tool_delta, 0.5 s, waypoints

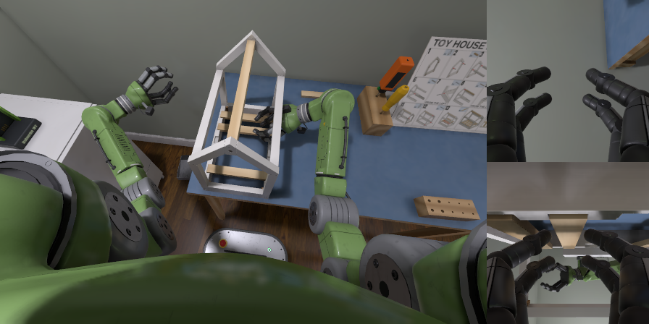R 60 571 417, -79 60 12, -14 2 -99, 37, tips 18 -26 147, 18 27 146, -18 25 146, -18 -25 146. L -262 490 559, 74 0 67, 0 100 0, 40, tips 18 28 146, 18 -28 146, -18 -28 147, -18 28 147. Base. Camera 641, 0 90 44, 100 0 0

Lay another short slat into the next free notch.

R506500462500500500499t500500500i500499500m500501500r500499500 L500500500500500500501t500501500i500500500m500500500r500500500 B500500500
